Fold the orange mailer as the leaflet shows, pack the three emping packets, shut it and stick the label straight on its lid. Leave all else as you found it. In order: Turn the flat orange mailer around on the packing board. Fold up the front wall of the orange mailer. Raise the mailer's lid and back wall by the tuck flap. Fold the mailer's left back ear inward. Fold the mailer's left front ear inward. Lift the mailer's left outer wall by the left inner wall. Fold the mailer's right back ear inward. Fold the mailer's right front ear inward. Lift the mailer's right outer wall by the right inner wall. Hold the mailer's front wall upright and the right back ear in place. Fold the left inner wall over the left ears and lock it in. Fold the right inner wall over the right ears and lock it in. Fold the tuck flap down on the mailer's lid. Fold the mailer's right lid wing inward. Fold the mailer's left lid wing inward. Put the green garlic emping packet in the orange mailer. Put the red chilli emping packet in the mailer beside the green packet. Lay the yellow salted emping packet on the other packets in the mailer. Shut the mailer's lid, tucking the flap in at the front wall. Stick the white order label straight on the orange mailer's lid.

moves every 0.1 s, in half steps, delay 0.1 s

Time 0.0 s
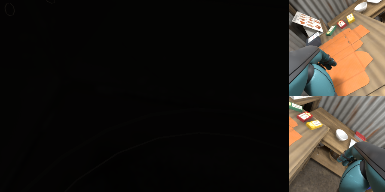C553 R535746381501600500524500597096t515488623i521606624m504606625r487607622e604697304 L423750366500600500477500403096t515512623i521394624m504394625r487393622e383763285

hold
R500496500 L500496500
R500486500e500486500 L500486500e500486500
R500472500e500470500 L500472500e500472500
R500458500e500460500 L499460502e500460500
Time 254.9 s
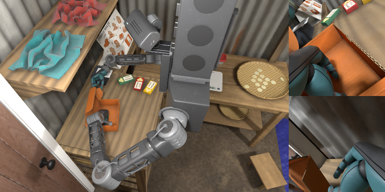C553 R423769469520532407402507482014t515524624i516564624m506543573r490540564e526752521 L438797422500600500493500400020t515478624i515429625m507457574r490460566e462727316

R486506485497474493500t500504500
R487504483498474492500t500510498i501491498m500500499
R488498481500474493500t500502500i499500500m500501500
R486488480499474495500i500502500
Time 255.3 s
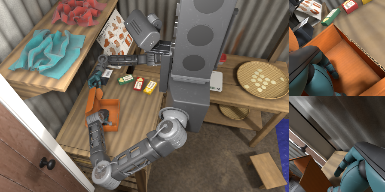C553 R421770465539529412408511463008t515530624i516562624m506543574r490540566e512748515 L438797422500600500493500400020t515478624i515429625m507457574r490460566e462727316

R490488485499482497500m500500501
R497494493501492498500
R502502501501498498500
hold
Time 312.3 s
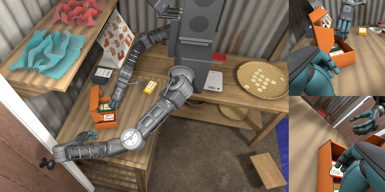C553 R461779448480598507450496413064t515507624i521586625m504586625r487587621e506743554 L429775375550586508503508400052t515487624i521420625m504419625r487419621e488719353

R573508562503570499500
R574510563503570499500
R574512563503568499500
R574512563502568497500
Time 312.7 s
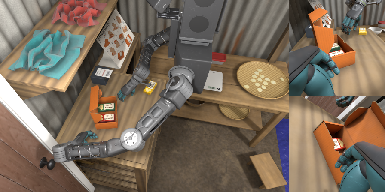C553 R476781462486598516414496449064t515507624i521586625m504586625r487587621e517753556 L429775375550586508503508400052t515487624i521420625m504419625r487419621e488719353

R566510558502562497500e537532489
R545506538504542498500
R524504519504522498500
R515504509503512499500
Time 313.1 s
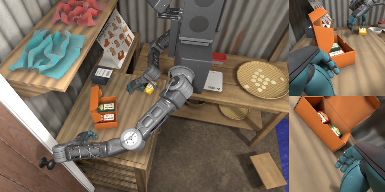C553 R488782472494598520401497484064t515507624i521586625m504586625r487587621e523758555 L429775375550586508503508400052t515487624i521420625m504419625r487419621e488719353

R513504510503510499500
R513504513503512499500
R512502512501512498500
R513502510501512498500
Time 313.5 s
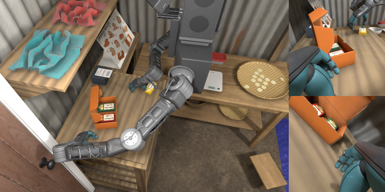C553 R491782474496598521400498492064t515507624i521586625m504586625r487587621e525759554 L429775375550586508503508400052t515487624i521420625m504419625r487419621e488719353

R513502510500512500500
R513500498497508501500e546534481
R512498495496508500500e608568455
R516504512501514498500e652576437
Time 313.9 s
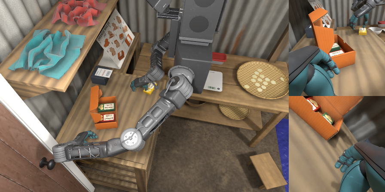C553 R493782475498598520400498500064t515507624i521586625m504586625r487587621e536767550 L429775375550586508503508400052t515487624i521420625m504419625r487419621e488719353

R530508539505530499500e644554446
R547510554504546500500e641534447
R556508554503552499500e647520441
R560508552501554498500e640504437
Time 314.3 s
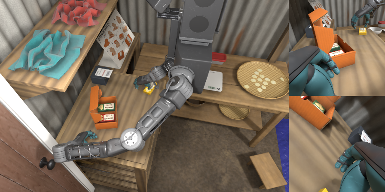C553 R501783483505598521403500525064t515507624i521586625m504586625r487587621e567775538 L429775375550586508503508400052t515487624i521420625m504419625r487419621e488719353

R547504542503544499500e602494454
R523502523e551494477
R506500506502506501500e513498494
hold
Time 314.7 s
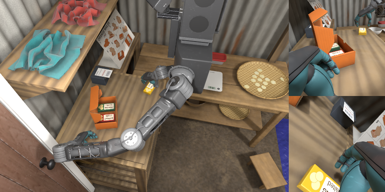C553 R509784490511597519412501547064t515507624i521586625m504586625r487587621e581774532 L429775375550586508503508400052t515487624i521420625m504419625r487419621e488719353

hold
R499512502500502500500t500492500i500508500m500509500r500508500e518496492
R501526503e538492488
R503538502500502500500e535494495
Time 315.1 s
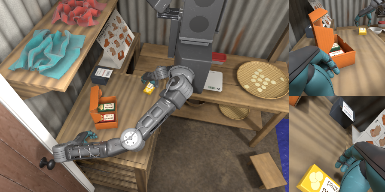C553 R509785490511597520412500548068t515505624i521589625m504588625r487589621e582774531 L429775375550586508503508400052t515487624i521420625m504419625r487419621e488719353

R502544501
R502542501
R502536501
R500528500
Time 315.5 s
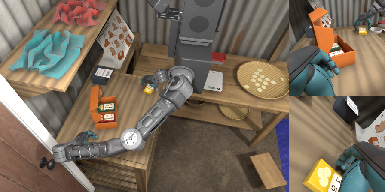C553 R510795491511597520413500549080t515499624i521594625m504595625r487595621e588773532 L429775375550586508503508400052t515487624i521420625m504419625r487419621e488719353

R498520499
R500510500
hold
R502506501
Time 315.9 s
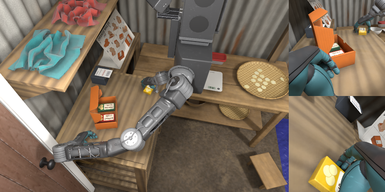C553 R509797490510598520413499549080t515499624i520594625m504595625r487595621e588773533 L429775375550586508503508400052t515487624i521420625m504419625r487419621e488719353

hold
Rt500506500i501494500m500495500r500494500
hold
Rt500506500i501493500m500495500r500494500
Rt501506500i501492501m500495500r500494500
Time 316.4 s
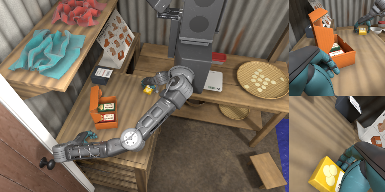C553 R509797491510598520413499549076t514501624i520593625m504591625r487590621e588773532 L429775375550586508503508400052t515487624i521420625m504419625r487419621e488719353

Rt501506500m500495500r500495500
Rt501506500i501492501m500495500r500495500
Rt500506500m500495500r500495500
Rt500506500m500495500r500495500
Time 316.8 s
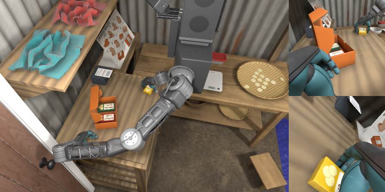C553 R509797491510598520413499549067t515506624i520592625m504584625r487583621e588773532 L429775375550586508503508400052t515487624i521420625m504419625r487419621e488719353

Rt500506500m500495500r500495500
Rt501506500i501498500m500495500r500495500
Rm500495500r500495500
Rt501501500m500495500r500501500
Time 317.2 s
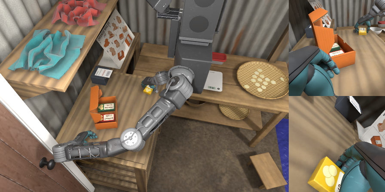C553 R509797491510598520413499549061t514509624i520593625m504578625r487578621e588773532 L429775375550586508503508400052t515487624i521420625m504419625r487419621e488719353

Rt501505500i501494501m501500500
Rt501511500i500491501m500499499
Rt501516499i500488501m500497499r501499500
hold
Rt501514499i501488501m500493499r500497500
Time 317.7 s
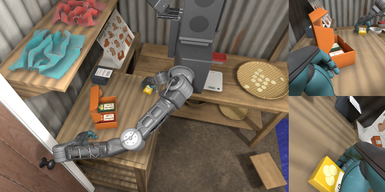C553 R509797491510598520413499549057t514513624i520591625m504579625r487579622e588773532 L429775375550586508503508400052t515487624i521420625m504419625r487419621e488719353

Rt501513499m500491499
Ri501490500
hold
hold
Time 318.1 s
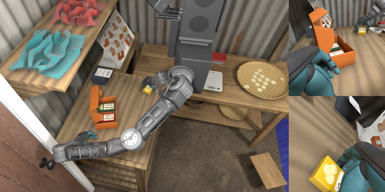C553 R509797491510598520413499549055t515513624i520588625m503579626r487579622e588773532 L429775375550586508503508400052t515487624i521420625m504419625r487419621e488719353

R505490499t500514498m501491498r501496499
R500474496499496497500
R476468478500476500500t498513498i500496500r501497500
R449472460502454501500
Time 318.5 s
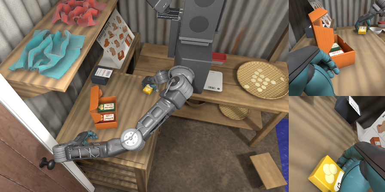C553 R507793489509598520410499543051t516514624i521581625m504579626r488578621e586773532 L429775375550586508503508400052t515487624i521420625m504419625r487419621e488719353

R433474448503440502500e431512510
R429474444502434504500e425510513
R429474444501432503500e425506513
R429474444502432501500
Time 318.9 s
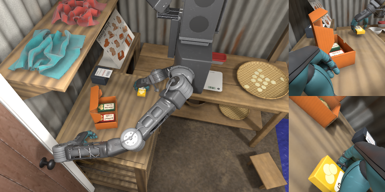C553 R493788477497597524400497498051t516514624i521581625m504579626r488579622e571775533 L429775375550586508503507400052t515487624i521420625m504419625r487419621e488719353

R428472445503432502500t497514499m500490498
R426472444502430504500
R426474444502430501500
R425476446502432501500
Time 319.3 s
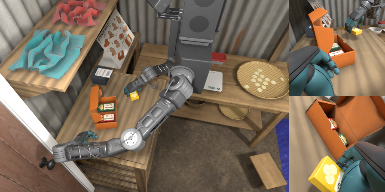C553 R477782466484596522414497450051t515513625i521580625m503579626r488579622e553774534 L429775375550586508503507400052t515487624i521420625m504419625r487419621e488719353

R425480446503432499500
R427482447501432498500
R425486446500432496500
R423490445500432496500
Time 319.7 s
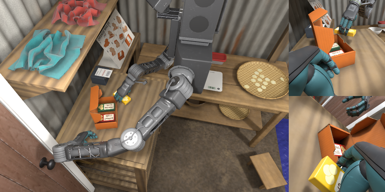C553 R461779454476596515448500414051t515513625i521580625m503579626r488579622e533768533 L429775375550586508503507400052t515487624i521420625m504419625r487419621e488719353

R422492444499432495500
R424494443497432493500e390426493
R428494448495434492500e386406500
R432496457497444493500e399400493
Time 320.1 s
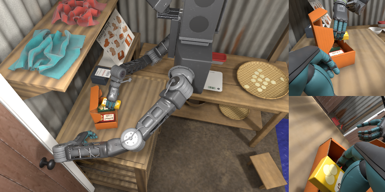C553 R446778442476597503495501400051t515513625i521580625m503579626r488579622e511753531 L429775375550586508503507400052t515487624i521420625m504419625r487419621e488719353

R458510473498466496500e438430495
R485528491e474468508
R499540502498498499500e491490515
R497538501e494492515
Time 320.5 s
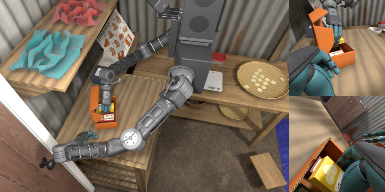C553 R440782438478597498510501401051t515513625i521580625m503579626r488579622e502744531 L429775375550586508503507400052t515487624i521420625m504419625r487419621e488719353

R496536500e491488511
R496532500e493488508
R495526501e496494502
R496520500e501498498
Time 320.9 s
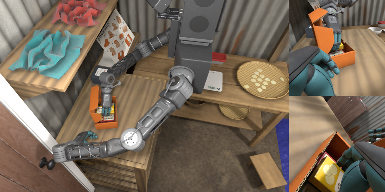C553 R439790438478597498510500401051t515513625i521580625m503579626r488579622e500741533 L429775375550586508503508400052t515487624i521420625m504419625r487419621e488719353

R498512499e498496499
R498506499e496494502
Re496496502
hold
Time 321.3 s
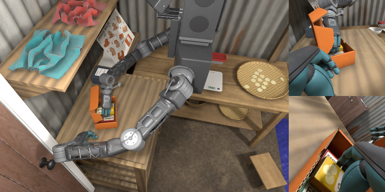C553 R439791438478597498510500401051t515513625i521580625m503579626r488579622e500740533 L429775375550586508503508400052t515487624i521420625m504419625r487419621e488719353

hold
Rt498507499i500499500m501495499r500498500
R500502500t499500500i500500501m500499500r500499500
Rt500498500i500502500m500502500r500502500
Rt500497500i500505500m500504500r500505500
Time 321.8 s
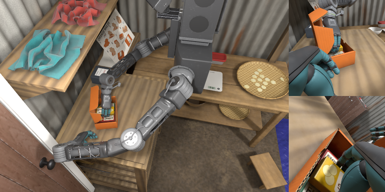C553 R439791438478597498510500401054t514511625i521580626m504579626r488579622e500740533 L429775375550586508503508400052t515487624i521420625m504419625r487419621e488719353

Rt500495500i500508500m500508500r500509500
Ri500508500r500506500
Rt501498500i500506500m500503500
Ri500504499m500500499
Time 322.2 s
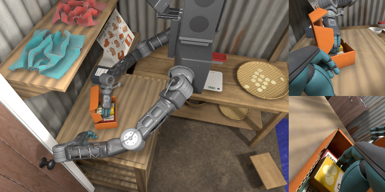C553 R439791438478597498510500401066t515507625i521588626m504587626r488587622e500740533 L429775375550586508503508400052t515487624i521420625m504419625r487419621e488719353

Ri501503499
Rt500501500
Ri501501500
Ri500500501
Ri500499501
R499490502t500511499i500487500m500489500r500489500 L505500508500488500500
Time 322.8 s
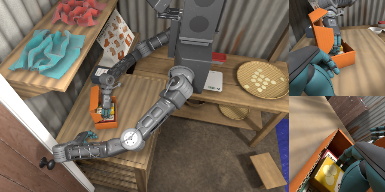C553 R439791438478597498510500401065t515507625i521590625m504586625r488587622e500740533 L429775375550586508503508400052t515487624i521420625m504419625r487419621e488719353

R500474504t500511500i500489500 L512502519499466497500
R502452504t500504500i500489500m500495500r500495499 L519502530500446496500
R508432502t500507500i500497500r500499499 L523500539501434494500
R517422503495512504500t501526495i499489498m501494498r500497499 L526498543502430492500
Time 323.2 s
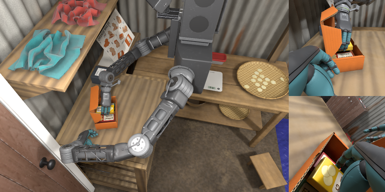C553 R440782439478597498510500401053t515512625i521579626m504579625r488578621e498738535 L433776382547585524536506407052t515487624i521420625m504419625r487419621e501717342

R528422503487534511500t503542488i499480496m501489497r500495499 L527498544502428492500
R536424505479550516500t504545485i499476495m501486497r500493499 L530498543501426494500
R537420504474556517500t503544485i500473494m500484496 L532498544500426493500
R528416503473556514500t502541486i500475494 L529500545500426493500
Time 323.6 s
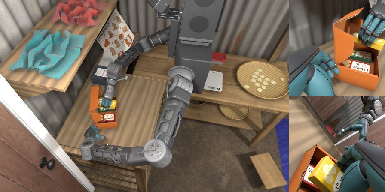C553 R446765439467594493480486403048t516516624i521580625m504579625r487577621e503741546 L438775392533583545578503437052t515487624i521420625m504419625r487419621e518702331

R520418502472558511500t501536489i500478495m500486496 L529502545500426493500
R508434502476548509500t500530493i499481497m501489498r501496500 L525500536500438496500
R500462500484530504500t500525495i499485498m501491498r501497500 L516498524501462498500
R491482499493518500500t499521496i500488498m500492498 L508498514503480499500
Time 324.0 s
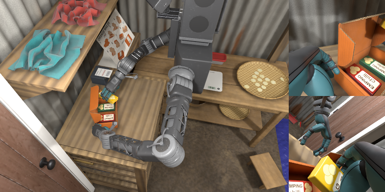C553 R448751440458590490451468419049t516515625i521579625m504579626r487577621e507747545 L442775400514582555597500475052t515487624i521420625m504419625r487419621e524689328

R491488499496512500500t499518497i500489499m500493499r500498500 L504500509501484498500
R492488498496510500500t499517497i500490499 L506502510501486498500
R491490499496512500500t499522496i500488499m500492498 L506500506498486499500
R491490499496512500500t500528494i499485498m500490498r501497500 L504498500498484499500
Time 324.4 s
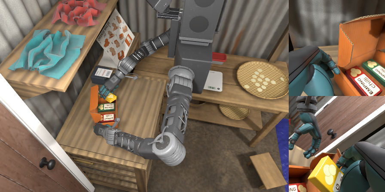C553 R446749440458590490445466424050t516514624i521580625m504579626r487577622e507748543 L443775402510582557599499484052t515487624i521420625m504419625r487419621e524687329

R492488498496512500500t501531493i499483497m500489497r501496499 L505498508501486498500
R491488499496512500500i499482497 L506498510501486498500
R491488499496512500500i500483497 L507500511500486500500
R482484499492518498500t501530493r500498500 L509500520501482498500
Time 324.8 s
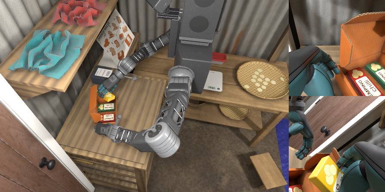C553 R444747439458590491437464431049t515515624i521579625m504579626r488575621e507749539 L444775403503582557600499496052t515487624i521420625m504419625r487419621e514670335

R463476496487534495500e491494460 L514502527500470496500
R443468494482546491500t501529493e470470457 L517502526499462495500e408424596
R432466492482554491500e452444460 L511504516498472496500e438456568
R428470492482558491500t501528494i499484497e446428461 Le477486526
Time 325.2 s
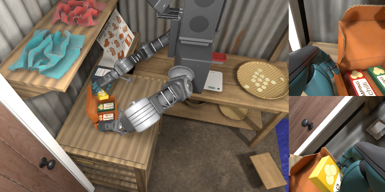C553 R434741439461592493418462458049t515515624i521579625m504579626r488574621e502743531 L446775408493582557598496518052t515487624i521420625m504419625r487419621e498656351

R431476491482554494500e453426458
R439484494486546496500t500526494i500485497e464436462
R464492497492528498500t500525495i500486498m501490497e481462477
Re493486491
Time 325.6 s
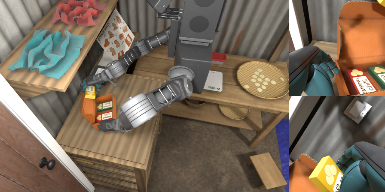C553 R421738437463593497408463490049t515515624i521579625m504579626r488574621e494730523 L446775408493582557598496518052t515487624i521420625m504419625r487419621e497656352

R500500500
hold
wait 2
R507500500e498496508 L501500494
R515500502e495492513 L502500489
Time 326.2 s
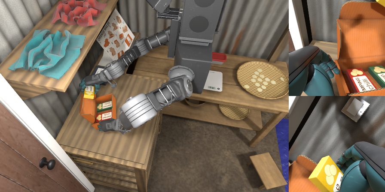C553 R422738437463593497408463490050t515515624i521579625m504579626r488574621e494730524 L446775408493582557598496518052t515487624i521420625m504419625r487419621e498656351

R524500503e493486519 L501500491
R530500504e491482523 L501500494
R533498503e489476526 L500500496
R536500503e488476523
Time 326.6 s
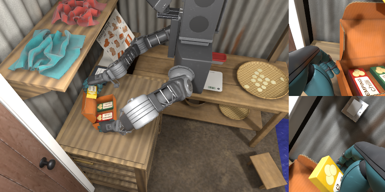C553 R427738438462593496408462490050t515514624i521579625m504579626r488574621e492726528 L446775406493582557598496518052t515487624i521420625m504419625r487419621e499656350

R536500503e489474522
R536502503e490472520
R533502503e490470520
R531502502e491470515
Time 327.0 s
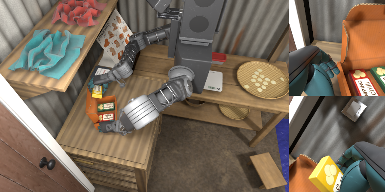C553 R435738438462593496408462490050t515514624i521579625m504579626r488574621e490720532 L446775406493582557598496518052t515487624i521420625m504419625r487419621e499656350

R531504502e492472514
R532506505t501526494m500490497e496484511
R533510503e500500507
R531512502500500500500e502508504
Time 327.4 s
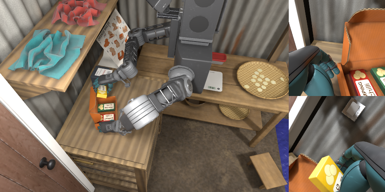C553 R440739439462593496408462490050t515515624i521579625m504579626r488574621e489717534 L446775406493582557598496518052t515487624i521420625m504419625r487419621e499656350

R528514503t501528494i500484498m500489497e503510502
R524514503e502508504
R513510501
R504504500
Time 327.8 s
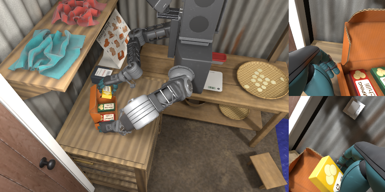C553 R447742440462593496408462490049t515515624i522579625m504579626r488574621e489719536 L446775406493582557598496518052t515487624i521420625m504419625r487419621e499656350

Rt501527494
hold
R500502500501498498500t501526495i499485498
R498514499507482500500
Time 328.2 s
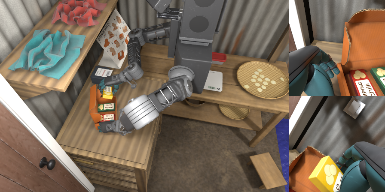C553 R447742440463593496408463490049t515515624i521579626m504579626r488574621e489719536 L446775406493582557598496518052t515487624i521420625m504419625r487419621e499656350

R496530500515464502500
R493542500520450502500
R493548500522442502500e504484551
R491550499524438503500e503474550
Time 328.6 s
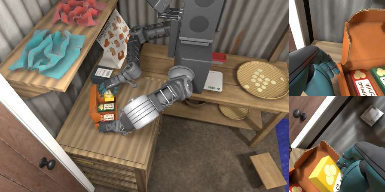C553 R446751440463593497417465456050t515514624i521579626m504579626r488574621e490717544 L446775406493582557598496518052t515487624i521420625m504419625r487419621e499656350

R490548501524438503500
R490550501524440503500
R489548498524438503500
R489550498523438500500e491450507
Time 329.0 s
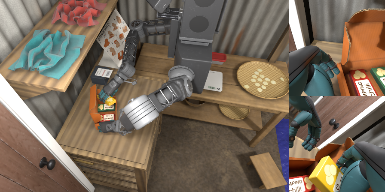C553 R444761439462592497447476419050t515514624i521579626m504579626r488574621e490711551 L446775406493582557598496518052t515487624i521420625m504419625r487419621e499656350

R488548500523438500500e486434492
R489546498522440502500e486430477
R490544497522444502500
R489538498521450501500
